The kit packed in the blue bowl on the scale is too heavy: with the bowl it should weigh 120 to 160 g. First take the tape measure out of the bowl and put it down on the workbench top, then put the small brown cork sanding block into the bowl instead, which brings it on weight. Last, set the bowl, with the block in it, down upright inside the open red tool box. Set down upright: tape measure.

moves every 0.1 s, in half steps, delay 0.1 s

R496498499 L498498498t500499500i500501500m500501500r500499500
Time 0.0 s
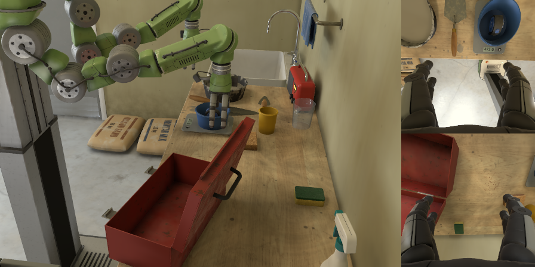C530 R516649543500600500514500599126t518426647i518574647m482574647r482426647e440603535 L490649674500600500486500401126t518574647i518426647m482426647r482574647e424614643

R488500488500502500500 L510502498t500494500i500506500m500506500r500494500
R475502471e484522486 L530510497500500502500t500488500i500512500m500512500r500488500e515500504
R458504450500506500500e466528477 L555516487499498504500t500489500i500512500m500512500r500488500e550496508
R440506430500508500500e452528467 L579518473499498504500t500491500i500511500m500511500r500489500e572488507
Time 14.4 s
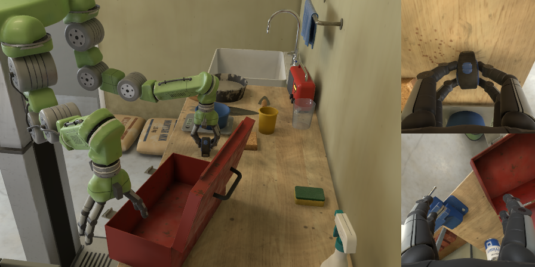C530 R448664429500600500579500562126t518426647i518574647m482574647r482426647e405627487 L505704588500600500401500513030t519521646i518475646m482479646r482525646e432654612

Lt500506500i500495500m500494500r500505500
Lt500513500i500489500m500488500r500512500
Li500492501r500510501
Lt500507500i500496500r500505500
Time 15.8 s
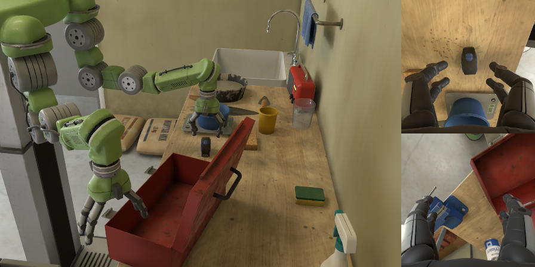C530 R448664429500600500579500562126t518426647i518574647m482574647r482426647e405627487 L507690589501600500401501513078t519547646i518453646m482454646r482547647e434647611

L594488542496494490500
L602500547496494488500
L602506547496494486500
L601504547498494486500
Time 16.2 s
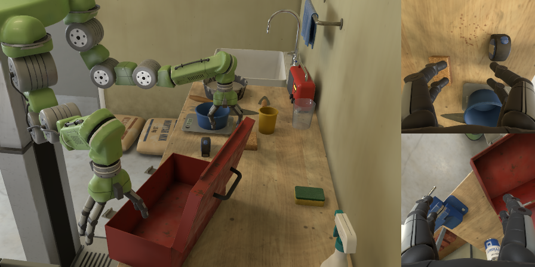C530 R449664429500600500579500562126t518426647i518574647m482574647r482426647e405628487 L528688598507600497401507509079t519548646i518453646m482452646r482547647e447641614

L594502544498496486500
L583502538498496486500
L563502529498496490500
L542502522499498492500
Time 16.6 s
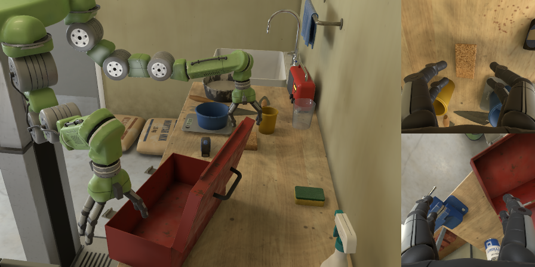C530 R448664429500600500579500562126t518426647i518574647m482574647r482426647e404628487 L548689606514599496401514505079t519548646i518452646m482452646r482547647e460634617

L520500513
hold
hold
L496500501
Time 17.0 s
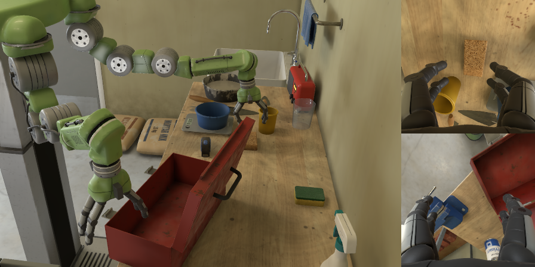C530 R448664429500600500579500562126t518426647i518574647m482574647r482426647e404627487 L552689608517599496402517505079t519548646i518452646m482452646r482547647e464631618

L498502500t500498500i500501500m500501500r500499500
L498518500t500494500i500507500m500507500r500493500
L496532501t500498500i500502500m500502500r500498500
L496546501t500494500i500508500m500508500r500493500
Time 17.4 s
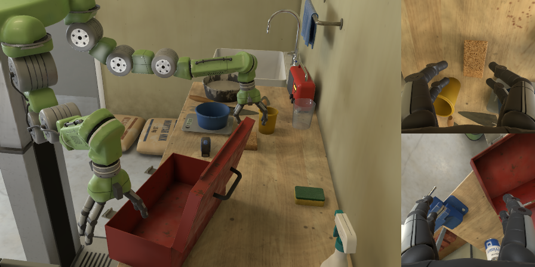C530 R448664429500600500579500562126t518426647i518574647m482574647r482426647e404627487 L552692608517599496402517505073t519544646i518456646m482455646r482544647e464631618

L496554501t500501500i500498500m500498500r500502500
L496558499500502498500m500498500
L496556499t500497500i500503500m500503500r500497500
L496548499t500495500r500495500
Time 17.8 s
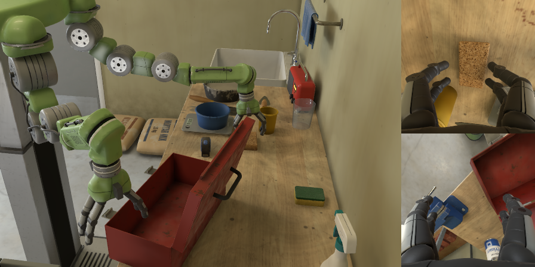C530 R448664429500600500579500562126t518426647i518574647m482574647r482426647e404627487 L552703607517598496402517505073t519544646i518456646m482456646r482544647e464635618

L496534501
L496518501t500495500i500505500m500505500r500495500
L496502503500502500500t500495500i500505500m500505500r500495500
Lt500499500i500505500m500505500r500495500
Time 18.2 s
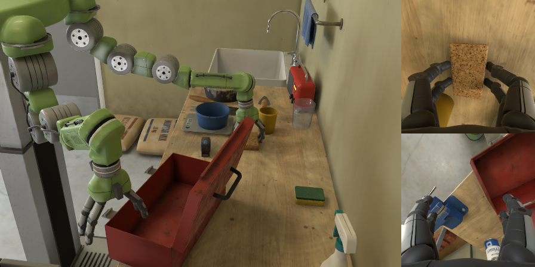C530 R448664429500600500579500562126t518426647i518574647m482574647r482426647e404627487 L552710607517598496402517506061t519538646i518461646m482461646r482539647e465637618

Lt500497500
Lt500492499i500513498m500512498r500487498
Lt500485498i500520496m500520496r500479496
Lt500485497i500521495m500521495r500478495
Li500520496m500520496
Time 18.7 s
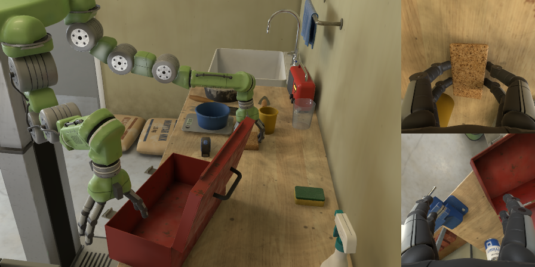C530 R448664429500600500579500562126t518426647i518574647m482574647r482426647e404627487 L552710607517598496402517506058t519537646i518463646m482463646r482537647e465637618

L494498501
hold
L494498503
hold
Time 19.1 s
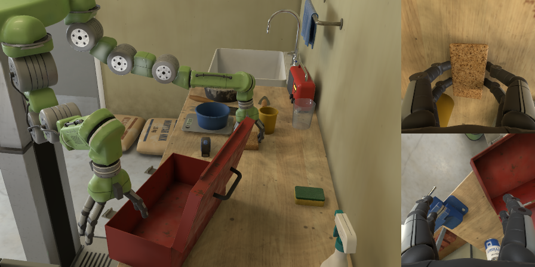C530 R448664429500600500579500562126t518426647i518574647m482574647r482426647e404627487 L552710607517598495402517506057t519537646i518463646m482464646r482537647e465637618

hold
hold
L494478503
L494454501e496496501
L496428501e500490500
